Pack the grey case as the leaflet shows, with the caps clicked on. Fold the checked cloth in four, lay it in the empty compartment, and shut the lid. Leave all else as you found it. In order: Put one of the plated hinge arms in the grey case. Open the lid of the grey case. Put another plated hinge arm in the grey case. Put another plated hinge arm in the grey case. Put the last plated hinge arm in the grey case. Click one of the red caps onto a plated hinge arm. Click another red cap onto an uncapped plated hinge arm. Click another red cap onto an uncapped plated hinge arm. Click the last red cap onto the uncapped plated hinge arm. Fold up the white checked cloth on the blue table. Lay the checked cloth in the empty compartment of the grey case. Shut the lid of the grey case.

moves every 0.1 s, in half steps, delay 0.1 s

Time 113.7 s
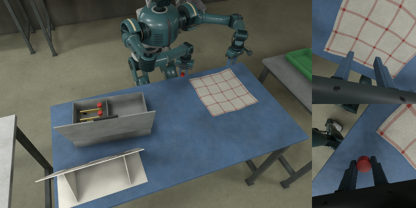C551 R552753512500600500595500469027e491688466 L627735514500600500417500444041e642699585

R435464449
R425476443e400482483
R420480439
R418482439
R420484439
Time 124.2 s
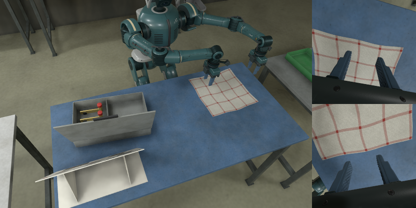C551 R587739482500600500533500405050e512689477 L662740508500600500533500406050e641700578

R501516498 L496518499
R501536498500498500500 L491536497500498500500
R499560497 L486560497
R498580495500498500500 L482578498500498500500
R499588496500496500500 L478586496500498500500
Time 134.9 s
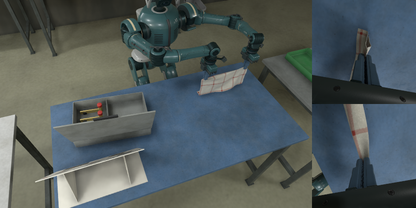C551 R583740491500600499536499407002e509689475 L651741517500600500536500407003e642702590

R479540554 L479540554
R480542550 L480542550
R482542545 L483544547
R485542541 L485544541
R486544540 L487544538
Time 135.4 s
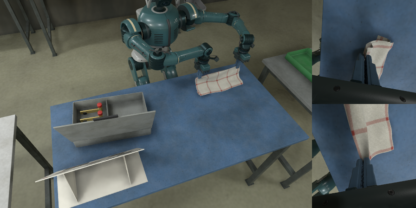C551 R578752504500600500536500407002e509694474 L645753530500600500536500407003e642704605

R485544537 L487544536
R485544535 L485544535
R485544535 L485546535
R485546535 L487546536
R486544533 L487544536
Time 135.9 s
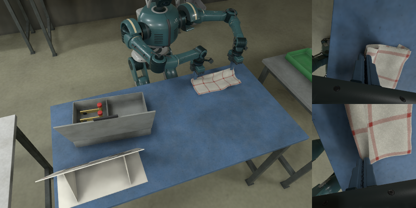C551 R574764514500600500536500407002e510700475 L641765540500600500536500407003e640704615

R486542533 L489540532
R493524521 L493524519
R497508508 L497508508
hold
R501504498502500501500
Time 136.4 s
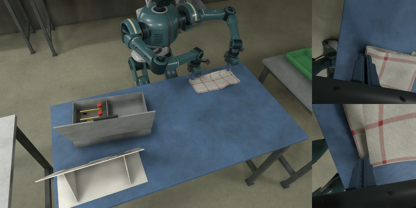C551 R572770519500600499536499407002e511703476 L639771545500600500536500407003e639704619

hold
hold
R497504503500500500540 L499500504500500500540
R495504509500500500540 L497500508500500500540
R497504509500500500540 L497500509500500500540
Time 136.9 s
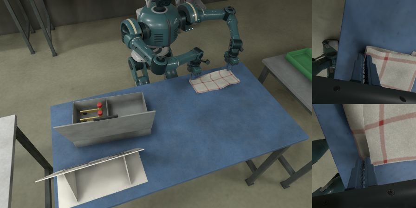C551 R572770520500600500536500407014e511703476 L639771546500600500536500407012e639704620

R497500509 L496500511500500500533
R496500511 L496500511
R497496509 L497498509
R497478508 L497480508
R499454504 L499456504
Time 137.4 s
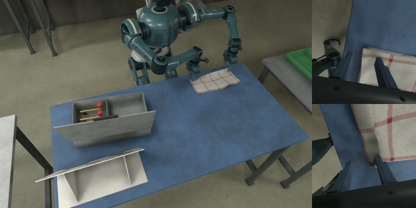C551 R571768522500600500536500407045e512703476 L638769548500600500536500407045e638702622

R496428501 L497430501500502500500
R489414496 L496416499500506500540
R476420485 L491420488500514500540
R459434471 L487436476502524501540
R442456454 L482458460502536501535e516500455
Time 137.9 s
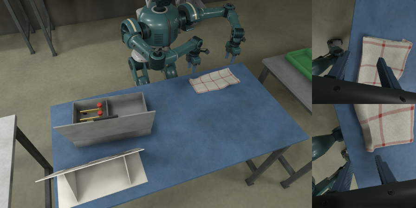C551 R565748519501600500536499407045e506692472 L636749546500600500526500403064e639700621

R428470440 L480472448500546500500
R422478434 L478480443500552500500
R420480433 L476484443500554500500
R421482436501500503500e398488476 L476484443500554500500
R419480435 L477484441500554500500
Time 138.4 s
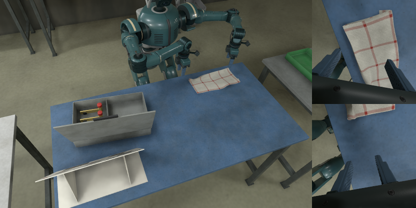C551 R544741501501600500536500407045e479689463 L630743531500600500477500403090e642702603

R420480433 L477484441498552499500
R420480433 L476484443498552499500
R419480435 L477484441500554500500
R423482436 L477484441501554498500
R438486448 L476484443499554497500
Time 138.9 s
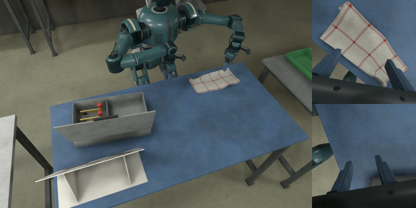C551 R522736483500600500536500407045e449689463 L624739514500600500432500427090e642702585

R455490465 L476484443498554499500
R479494482 L478484443500552500500e487480442
R494498494 L479486446500550500500e487468448
L487490466498530499500e491478471
L495498490498510499500
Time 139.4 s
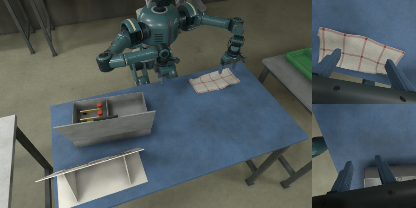C551 R516734478500600500536500407045e442689465 L618735500500600500407500464090e638697570

hold
hold
hold
hold
L497514508
L495532515
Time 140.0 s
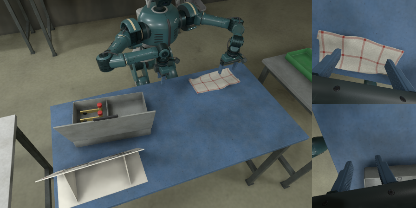C551 R516734478500600500536500407045e442689465 L618735500500600500407500464090e639698571

L491554526500498500500
L486570533
L485576537
L485578537
L485578537500498500500
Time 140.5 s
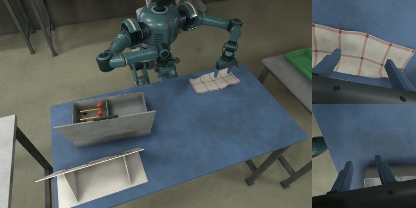C551 R516734478500600500536500407045e442689465 L615753509500600500407500463090e640706580

L485576537
L489570532
L491560524
L493546513
L496534505
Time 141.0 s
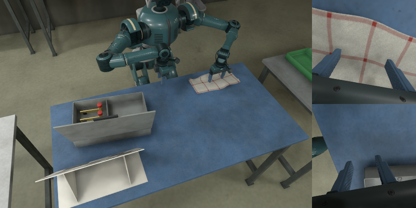C551 R516734478500600500536500407045e442689465 L611772517500600500407500463090e640712586

L497518508
L493510519
L491510524
L491510524
L491510524
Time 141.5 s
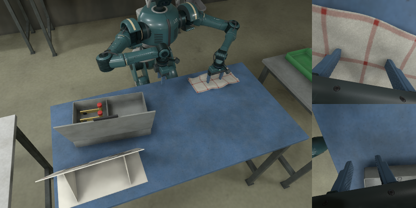C551 R516734478500600500536500407045e442689465 L610774520501600499407500463090e641713589

L491510524
L494510517
L497510509503500503500
hold
hold
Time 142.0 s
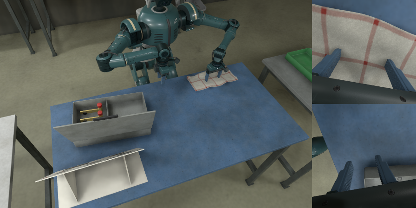C551 R516734478500600500536500407045e442689465 L609774524500600499407500463090e641712591

hold
L499510504502500501490
L499510504502500501490
L501510503501500503490
L501510503
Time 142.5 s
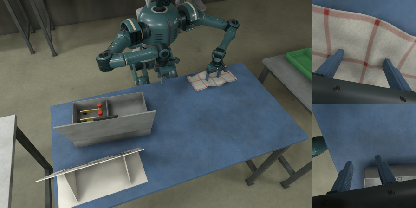C551 R515734478500600500536500407045e442689465 L609774524500600500407500463078e641712591

L499510502500498500490
L499510502500500500490
L501510503501500503494
hold
L499510502502500501490
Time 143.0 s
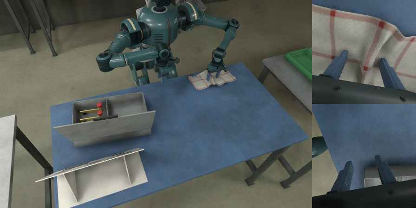C551 R515734478500600500536500407045e442689465 L609774524500600500407500462064e641712591

L499510502502500501490
L500508500499500502496
hold
L499508502502500501490
L499508502502500501490
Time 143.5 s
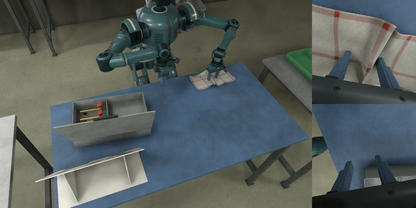C551 R516734478500600500536500407045e442689465 L609774524500600500407500462044e641712591

L500508500499500502494
hold
L500508500502500501490
L500508500502500501490
L499508502500500500490
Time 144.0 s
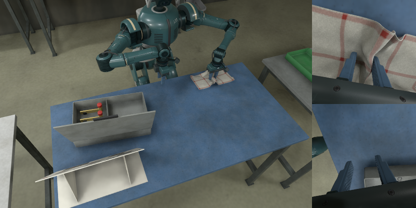C551 R516734478500600500536500407045e442689465 L609774524500600500407500462029e641712591

L499506502500500500490
L499508502501500503490
hold
hold
L500508500500500500500
L500508500500500500493
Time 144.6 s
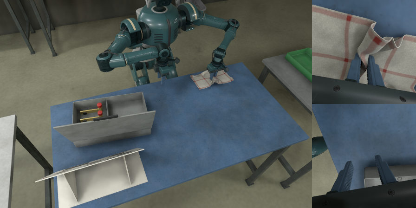C551 R516734478500600500536500407045e442689465 L609774524500600500407500462014e641712591

L499506502502500501493
Le501492496
hold
hold
hold
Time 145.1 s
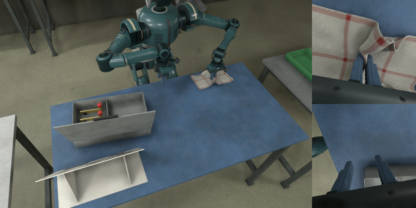C551 R516734478500600500536500407045e442689465 L608773524500600500407500463007e641711591

hold
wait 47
R497500480500478500540 L502488501
R491500461500458500540 L502470501
R488500455501452498540 L500452500
R489500458501452498540e485502505 L500440500
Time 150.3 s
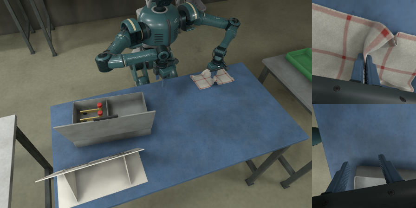C551 R514734471500600500558500419067e440691466 L608767524500600500407500462004e642709591

R488500457500450500540e485498505 L500430500
R488500455500450500534 L500422500
R488500455500452500500 L500420500
R488500455500452500500 L500420500500500500500
R488502457500450500500 L501424498
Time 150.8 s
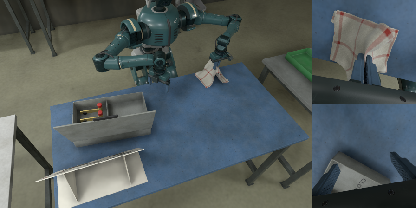C551 R511734459500600501589500454110e437691467 L608746524500600500407500462004e642702590

R488502457498450499500 L499428496500496500500
R490500456498450499500 L496442488500490500500
R490500456500452500500 L493456478502486501500
R490500456500452500500 L490472469502480501500
R489500460500454500500 L486486463500474500500
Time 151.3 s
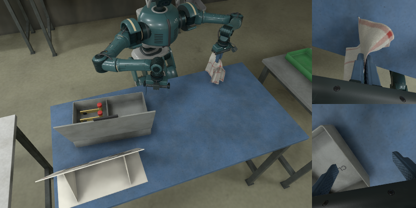C551 R508734447500600500600500500110e436693467 L607732519500600500412500452004e642697583

R492500476500472500500 L484498456500470500495
L483504452500468500500e488484455
L484506450500468500500e489478460
L485506454498468499500e486480461
Re500498500 L491506471498480499500e490492475
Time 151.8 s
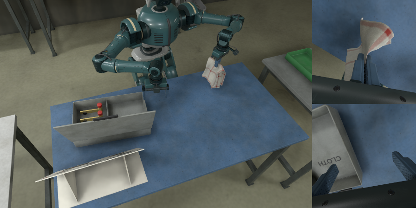C551 R506734444500600500599500512110e436693467 L603732507500600500430500428003e638693571

hold
R502498501
R500502500500498500500
hold
R500500500
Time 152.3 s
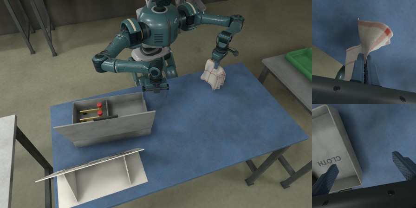C551 R506734444500600500599500513110e436692467 L602732505500600500432500427003e638693570

hold
hold
hold
hold
B501498495
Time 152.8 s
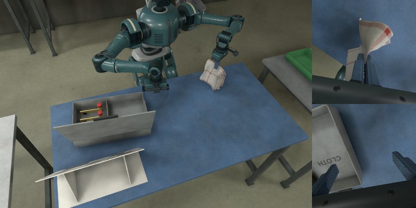C551 R507734444500600500599500513110e436692467 L602732506500600500432500427003e638693570

B502495485
B503491472
B505486460
B507482449
B507479440
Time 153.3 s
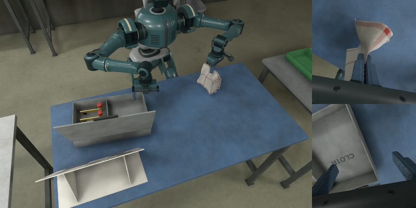C551 R486734440500600500600500501110e419692472 L589732490500600500424500435003e632693549

B508477433
B508476429
B508475426
B508475427
B508476431
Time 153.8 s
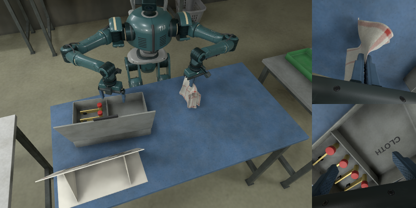C551 R439734442500600500596500473110e384692491 L552732462500600500409500459003e609693507

B508478435
B507481443
B506484453
B504487464
B503492476
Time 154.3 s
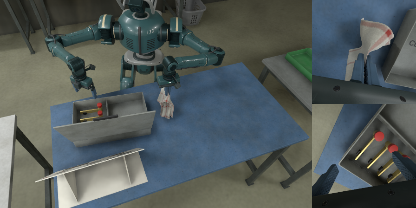C551 R406734451500600500589500454110e361692510 L520732448500600500402500478003e585693481

B501497489
L502500501
hold
hold
hold
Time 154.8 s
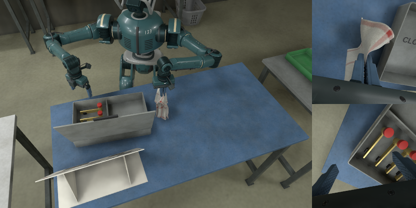C551 R403734452500600500588500453110e359692512 L517732447500600500402500480003e583693479

hold
hold
hold
hold
hold
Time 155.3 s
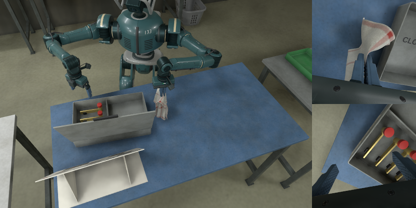C551 R403734452500600500588500453110e359692512 L517732447500600500402500480003e583693479

hold
hold
hold
hold
hold
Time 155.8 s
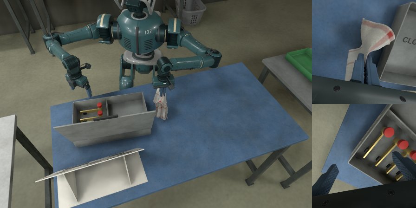C551 R403734452500600500588500453110e359692512 L517732447500600500402500480003e583693479

hold
hold
hold
hold
hold
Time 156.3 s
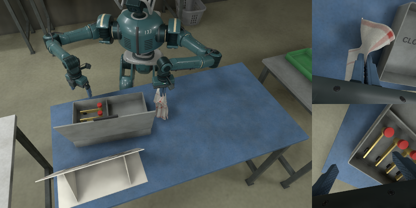C551 R403734452500600500588500453110e359692512 L517732447500600500402500480003e583693479

hold
hold
hold
hold
hold
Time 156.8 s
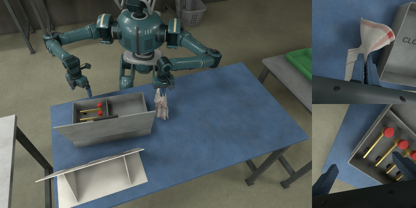C551 R403734452500600500588500453110e359692512 L517732447500600500402500480003e583693479

hold
L486508497
L472518496
L455530495
L442538490
